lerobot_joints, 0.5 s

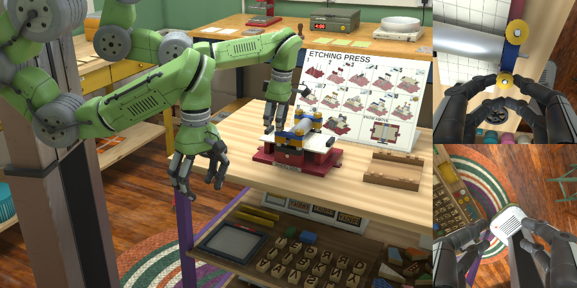R joints -3 -52 82 87 108 161 -118, 342 -192 196, 0 0 -100, -65 -76 0, 48, tips 18 -32 146, 18 32 147, -18 32 146, -18 -32 147. L joints 15 -22 86 33 130 131 -160, 442 296 135, -12 1 -99, -13 -99 0, 18, tips 19 17 146, 18 -17 146, -18 -5 142, -18 6 142. Torso joints 824. Base. Camera 594 -1029 715, -22 87 -43, 97 23 -4
{"right_j1.pos": -3.2, "right_j2.pos": -52.1, "right_j3.pos": 81.6, "right_j4.pos": 87.5, "right_j5.pos": 108.2, "right_j6.pos": 160.7, "right_j7.pos": -117.6, "right_grip.pos": 38, "right_thumb_x.pos": 18.3, "right_thumb_y.pos": -31.7, "right_thumb_z.pos": 146.4, "right_index_x.pos": 18.4, "right_index_y.pos": 31.9, "right_index_z.pos": 146.6, "right_middle_x.pos": -18.4, "right_middle_y.pos": 31.8, "right_middle_z.pos": 146.5, "right_ring_x.pos": -18.4, "right_ring_y.pos": -32.0, "right_ring_z.pos": 146.7, "left_j1.pos": 14.5, "left_j2.pos": -21.8, "left_j3.pos": 86.0, "left_j4.pos": 33.2, "left_j5.pos": 130.0, "left_j6.pos": 131.2, "left_j7.pos": -160.2, "left_grip.pos": 14, "left_thumb_x.pos": 18.6, "left_thumb_y.pos": 16.7, "left_thumb_z.pos": 146.0, "left_index_x.pos": 18.4, "left_index_y.pos": -17.4, "left_index_z.pos": 146.0, "left_middle_x.pos": -18.4, "left_middle_y.pos": -5.1, "left_middle_z.pos": 141.7, "left_ring_x.pos": -18.4, "left_ring_y.pos": 5.7, "left_ring_z.pos": 141.9, "t1.pos": 823.7, "forward.pos": 0.0, "left.pos": 0.0, "turn_left.pos": 0.0}

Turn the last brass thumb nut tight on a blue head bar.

{"right_j1.pos": -3.2, "right_j2.pos": -52.2, "right_j3.pos": 81.6, "right_j4.pos": 87.6, "right_j5.pos": 108.2, "right_j6.pos": 160.7, "right_j7.pos": -117.6, "right_grip.pos": 38, "right_thumb_x.pos": 18.3, "right_thumb_y.pos": -32.2, "right_thumb_z.pos": 146.3, "right_index_x.pos": 18.4, "right_index_y.pos": 32.0, "right_index_z.pos": 146.5, "right_middle_x.pos": -18.4, "right_middle_y.pos": 31.9, "right_middle_z.pos": 146.4, "right_ring_x.pos": -18.4, "right_ring_y.pos": -31.9, "right_ring_z.pos": 146.6, "left_j1.pos": 15.8, "left_j2.pos": -20.2, "left_j3.pos": 79.6, "left_j4.pos": 41.0, "left_j5.pos": 130.9, "left_j6.pos": 136.9, "left_j7.pos": -126.1, "left_grip.pos": 21, "left_thumb_x.pos": 18.5, "left_thumb_y.pos": 22.5, "left_thumb_z.pos": 146.4, "left_index_x.pos": 18.4, "left_index_y.pos": -22.6, "left_index_z.pos": 146.5, "left_middle_x.pos": -18.4, "left_middle_y.pos": -11.9, "left_middle_z.pos": 142.8, "left_ring_x.pos": -18.4, "left_ring_y.pos": 12.5, "left_ring_z.pos": 143.0, "t1.pos": 823.7, "forward.pos": 0.0, "left.pos": 0.0, "turn_left.pos": 0.0}
